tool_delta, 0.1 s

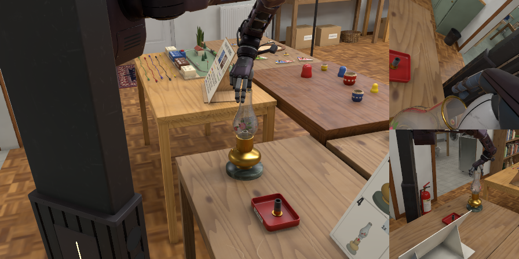R 143 396 1051, 0 100 0, -43 0 -90, 81, tips 12 -7 104, 20 86 105, 5 86 105, -9 34 54, -18 32 50. Base. Camera 684, -2 44 90, 100 5 0

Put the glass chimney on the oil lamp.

R500501479t500500501i500500500m500501500r500500501l500500499
